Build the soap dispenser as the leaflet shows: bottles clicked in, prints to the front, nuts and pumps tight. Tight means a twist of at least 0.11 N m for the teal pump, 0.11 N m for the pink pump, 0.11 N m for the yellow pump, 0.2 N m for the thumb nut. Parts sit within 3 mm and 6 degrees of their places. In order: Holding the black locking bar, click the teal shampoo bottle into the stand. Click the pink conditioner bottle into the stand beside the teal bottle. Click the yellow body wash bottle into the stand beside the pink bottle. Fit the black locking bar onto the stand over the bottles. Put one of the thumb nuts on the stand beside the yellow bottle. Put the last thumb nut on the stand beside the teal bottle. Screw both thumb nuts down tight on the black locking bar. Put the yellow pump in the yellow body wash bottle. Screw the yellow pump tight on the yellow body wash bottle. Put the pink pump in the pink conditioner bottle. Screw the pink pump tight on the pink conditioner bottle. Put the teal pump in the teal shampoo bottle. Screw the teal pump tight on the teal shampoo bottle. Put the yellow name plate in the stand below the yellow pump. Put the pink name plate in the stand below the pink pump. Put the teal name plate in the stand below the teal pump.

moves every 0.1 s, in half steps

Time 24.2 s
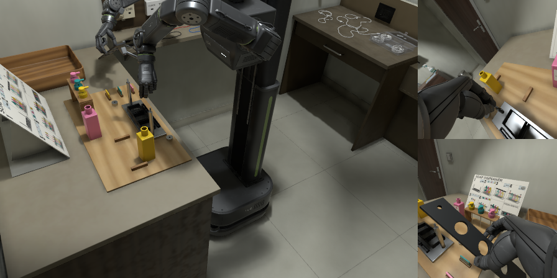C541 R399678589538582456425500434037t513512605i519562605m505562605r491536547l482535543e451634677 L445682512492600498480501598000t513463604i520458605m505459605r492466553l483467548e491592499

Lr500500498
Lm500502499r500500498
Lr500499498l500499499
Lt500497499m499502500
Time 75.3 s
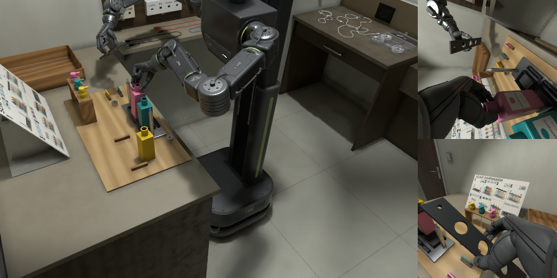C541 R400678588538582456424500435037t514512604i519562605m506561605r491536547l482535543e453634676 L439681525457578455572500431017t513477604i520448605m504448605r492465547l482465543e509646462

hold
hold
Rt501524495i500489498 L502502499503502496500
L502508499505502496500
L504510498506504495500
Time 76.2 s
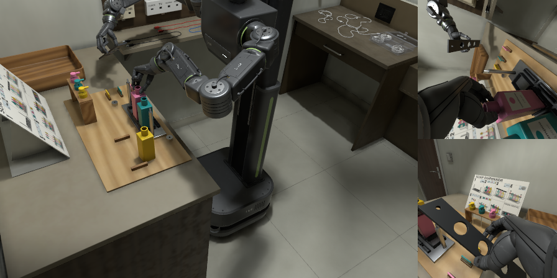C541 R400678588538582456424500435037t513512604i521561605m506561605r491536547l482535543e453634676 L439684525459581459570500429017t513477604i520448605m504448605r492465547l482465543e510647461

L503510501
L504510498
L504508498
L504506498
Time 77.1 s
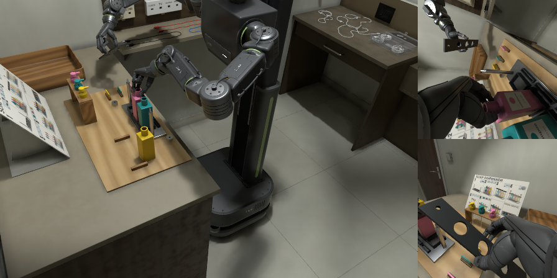C541 R400678588538582456424500435037t513512604i521561605m506561605r491536547l482535543e453634676 L439687525459582459570500429017t512477604i520448605m504448605r491464547l482465543e511649461

L503508501
L502512499
L504512498
Rt503525494 L504512498
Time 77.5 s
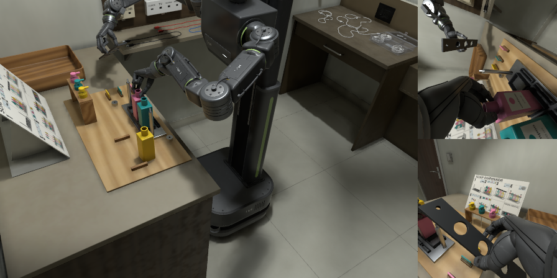C541 R400678588538582456424500435037t513512604i521561605m506561605r491536547l482535543e453634676 L439688525458581459570501429017t512477604i520449605m504448605r491464547l482465543e511650462

L504516498
L502518499499500498500
L503522496
L502526495
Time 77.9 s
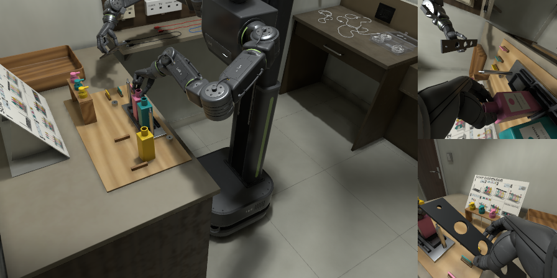C541 R400677588538582456424500435037t514512604i521561605m506561605r491536547l482535543e452634676 L439688526458581459570501429016t511478604i519449604m504448605r491464547l482465543e511651462

L501530493
L501500497500500500500
L502498495499500498500
hold
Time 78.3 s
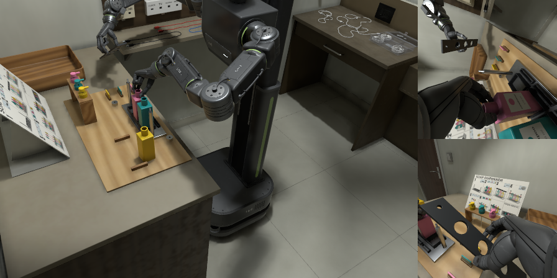C541 R400678588538582456424500435037t514512604i521562605m506561605r491536547l482535543e452634676 L439688526458581460570501429017t510478604i519449604m504448605r491464547l482465543e511651462

hold
hold
hold
Rt501524495 L503504496499500498500t502483495i499507498m500507497
Lt501494499i500503499m500503499
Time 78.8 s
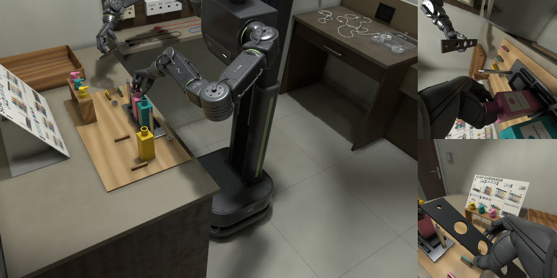C541 R400678588538582456424500435037t514512604i521562605m506561605r491536547l482535543e453634676 L439688525458581459570501429017t511478604i520449605m504448605r491464547l482465543e511651462

Lt500501500i500499500m500499500
L503500496t500502500i500499500m500499500
L505486496t500502500i500498500m500498500
L505470491500498500500t500502500i500497500m500498500
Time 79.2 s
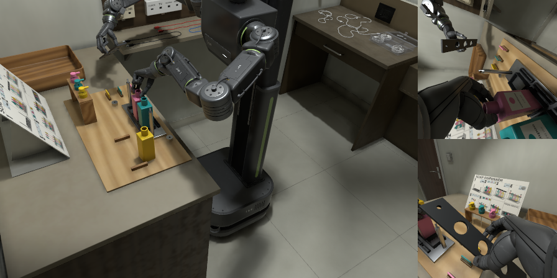C541 R400678588538582456424500435037t514512605i521561605m506561605r491536547l482535543e453634676 L439688525459581459570500429021t511480604i520447605m504446606r491464547l482465543e511650462

L509452481500496500500t500505500i500494500m500493500r500501501l500500501
L513444467500496500500t501510500i500487500m500487499r500500503l500501503
L521448446500496500500t501514500i499482499m501483499r500502505
L527460426500496500500t501510500i499484499m501487500r500501503l501502504
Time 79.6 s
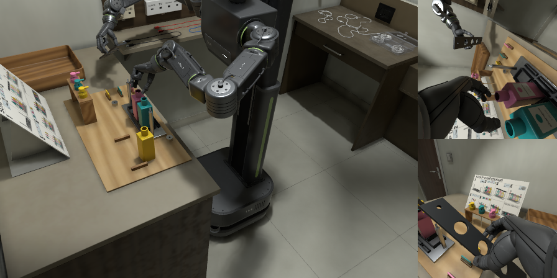C541 R400678588538582456424500435037t514512605i521561605m506561605r491536547l482535543e453634676 L441679519460581458572500431048t512491605i520430605m505431605r491465551l482466546e514645458

L531478406500496500500i500493500m501493500r501502503l500500503
L536494393500496500500r500501503e599478458
L539506385i501503501l500500501
L540512382500496500500r500500502l500500501
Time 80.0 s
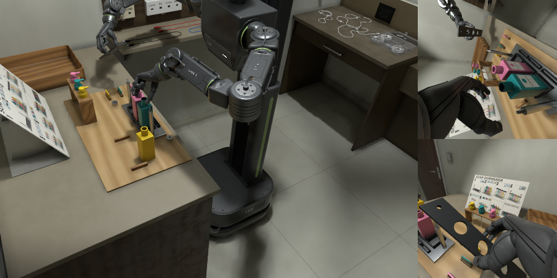C541 R400678588538582456424500435037t514512605i521561605m506561605r491536547l482535543e453634676 L445678503461581457573500432055t512494604i520426605m505427605r492467554l481466548e530641451

L539514385i500501500
L538516387499496498500r500500501
L533514401l501501501
L528512418
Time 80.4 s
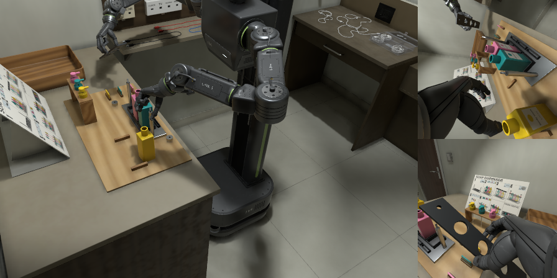C541 R400677588538582456424500435037t514512605i521561605m506561605r491536547l482535543e453634676 L452680481462582457574499433054t512494604i520427605m505427605r492467555l482467549e548640447

L519510442498496501500
L513508463
L509504481
hold
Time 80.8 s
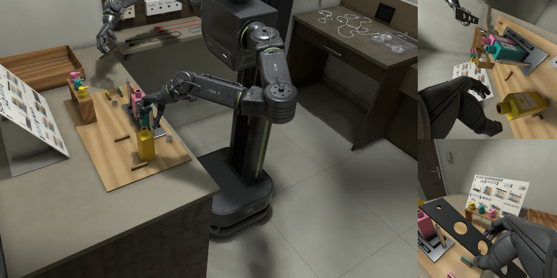C541 R400678588538582456424500435037t514512605i521561605m506561605r491536547l482535543e453634676 L454682475462581456575499434054t512494604i520427605m505427605r492467555l482467550e554639447

hold
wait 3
L501498502
hold
L501500502
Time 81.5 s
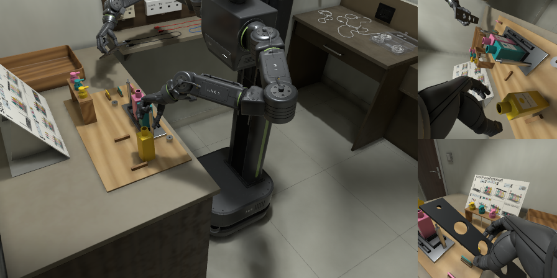C541 R400678588538582456424500435037t514512605i521561605m506561605r491536547l482535543e453634676 L454682475462581455575499434054t512494604i520427605m505427605r492467555l482467550e554639447

hold
hold
hold
L499510498t501497500i500503500m500503500
L497522495t501495500i500506500m500505500
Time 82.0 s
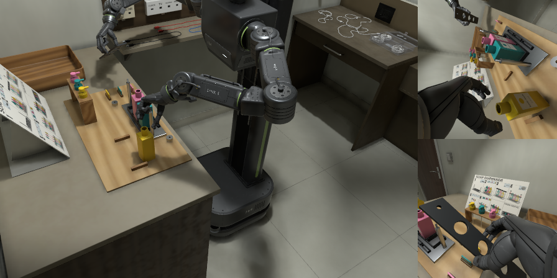C541 R400678588538582456424500435037t514512605i521561605m506561605r491536547l482535543e453634676 L453683475462581455575499434052t512493604i520429605m505428605r492467555l482467550e554640447

L494534492501500502500
L494536492t500495500i500505500m500505500
L494534492t500496500i500505500m500505500
L497528493t500496500i500505500m500505500
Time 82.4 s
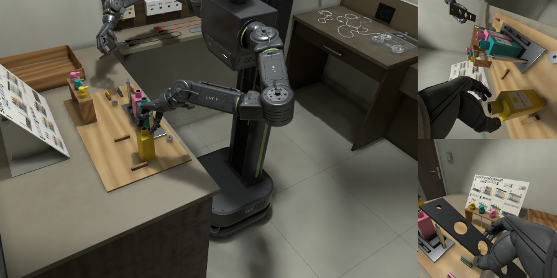C541 R400678588538582456424500435037t514512605i521561605m506561605r491536547l482535543e453634676 L452689473462581456576500434040t513488604i520435605m505435605r492467555l482467550e553642448

L498518496t500496500i500505500m500505500
Lt500496500i500505500m500505500
L502502499t500496500i500505500m500505500
Lt500496500i500505500m500505500
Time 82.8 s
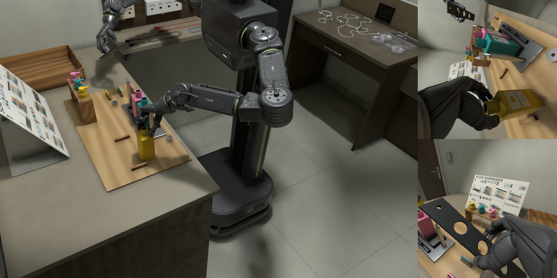C541 R400678588538582456424500435037t514512605i521561605m506561605r491536547l482535543e453634676 L452691473462581456575500434030t513483604i520441605m505441605r492467555l482467550e553643448

Lt500496500i500505500m500505500
Lt500496500i500505500m500505500
Lt500496500i500505500m500505500
Lt500495500i500505500m500505500
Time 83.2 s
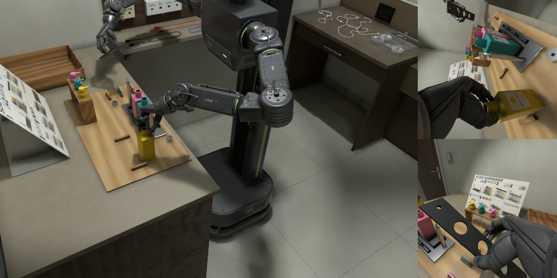C541 R400678588538582456424500435037t514512605i521561605m506561605r491536547l482535543e453634676 L452691473462581456575500434021t513480605i520447605m505446605r492467555l482467550e553643448

Lt499500500i500505500m500505500
Lt500495499i499502499m500502499
Lt501486496i499505498m500504497r500499498l500500499
Lt502478493i498507497m499507496r500500497l500500498
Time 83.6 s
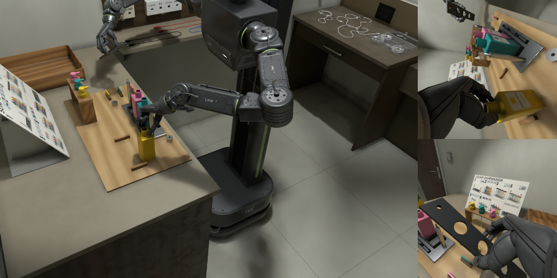C541 R400678588538582456424500435037t514512605i521561605m506561605r491536547l482535543e453634676 L452691473462581456576500434019t513479605i520448605m505447605r492467555l482467550e553643448

Lt502478493i499509497m499508496l501500498
Rt500525494i498489497 Li498511496m499510496r500500498l501500498
L500494504r500500498l501499498
L494486511500502500500r500500498
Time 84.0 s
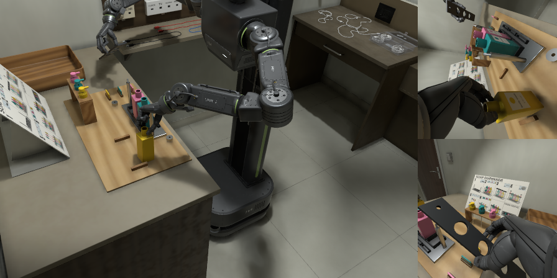C541 R400678588538582456424500435037t513512604i520561605m506561605r491536547l482535543e453634676 L451690473462581456575500434017t513477604i519448605m504448605r492466552l483467547e553643448

L481476526r500500498l500500498e469490499
L465470547
L448468568500502500500r500500498l500500498
L434468586500502500500
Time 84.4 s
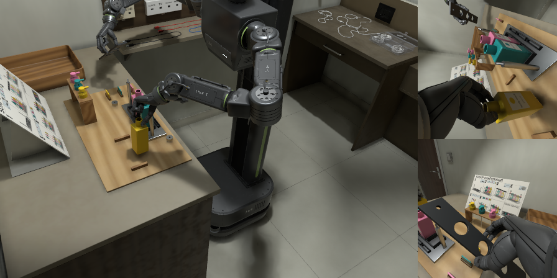C541 R400677588538582456424500435037t512512604i520561605m506561605r491536547l482535543e453634676 L446686480462581456575500434017t513477604i519448605m504448605r492467550l482467545e545642448

L428470596501504502500
Rt502524495i499489498m499489497 L424470602
L425472604501504502500t501480493r500499499l500499499e378500542
L426472605498504501500e383494546
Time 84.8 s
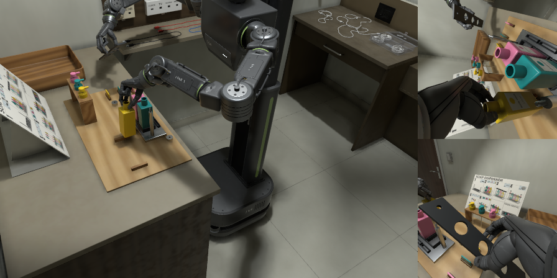C541 R400678588538582456424500435037t513512604i520562605m505562605r491536547l482535543e453634676 L431681499461581457573500432017t513477604i519448605m504448605r492466548l482466544e525644453

L430474606498504501500e385492556
L436476609
L452480611501504502500r500499499l500499499
L471488608501504502500
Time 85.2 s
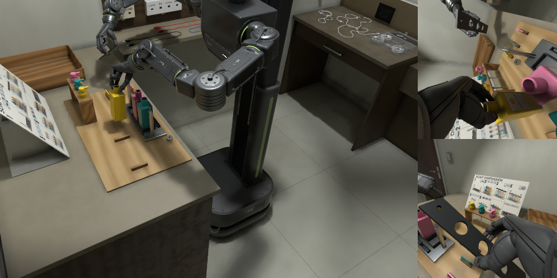C541 R400678588538582456424500435037t513512604i520562605m505562605r491536547l482535543e453634676 L421678516460581457572499431017t513477604i519448605m504448605r492466548l482465543e506642463

L497496597501504502500
L522506585
L543512568
L557518555501502502500e491514513
